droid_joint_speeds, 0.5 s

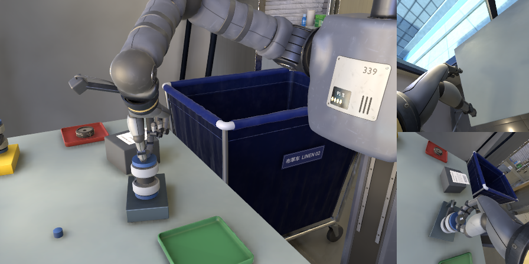R joints 116 17 -127 80 116 -105 173, 524 -191 144, 0 0 -100, -55 -83 0, 19, tips 14 30 124, 24 64 125, 6 62 125, -10 43 56, -22 42 51. L joints 41 64 -6 122 67 -102 31, 465 363 229, 0 0 -100, -100 0 0, 96, tips 15 12 123, 21 -106 124, 4 -106 125, -13 -107 122, -28 -104 102. Torso joints 633. Base. Camera 764 430 465, -48 -79 -39, -85 52 -1

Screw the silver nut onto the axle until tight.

[0.18, 0.17, 0.01, 0.68, -0.71, 0.36, -0.87, 0.72, -0.007, -0.028, 0.005, 0.002, 0.019, 0.004, 0.000, 0.015, 0.003, 0.000, 0.000, 0.000, 0.000, 0.000, 0.000, -0.01, 0.00, 0.01, 0.01, 0.00, 0.00, 0.00, 0.00, 0.000, 0.000, 0.000, 0.000, 0.000, 0.000, 0.000, 0.000, 0.000, 0.000, 0.000, 0.000, 0.000, 0.000, 0.000, 0.000, 0.000, 0.000, 0.000]
